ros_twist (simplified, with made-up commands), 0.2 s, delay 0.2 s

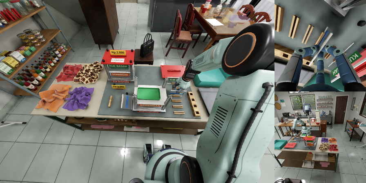R 467 -91 894, 1 1 -100, 100 1 1, 0, tips 0 -10 146, 6 4 145, -5 4 146. Base. Camera 43 213 1507, 55 3 -84, 5 -100 0

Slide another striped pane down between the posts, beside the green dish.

twist: {linear: {x: 0.000, y: 0.000, z: 0.054}, angular: {x: 0.00, y: 0.00, z: 0.00}}
gripper: {position: 0.018}
thumb: {thumb_x: 0.000, thumb_y: 0.000, thumb_z: 0.000}
index: {index_x: 0.000, index_y: 0.000, index_z: 0.000}
middle: {middle_x: 0.000, middle_y: 0.000, middle_z: 0.000}
cmd_vel: {linear: {x: 0.000, y: 0.000}, angular: {z: 0.00}}
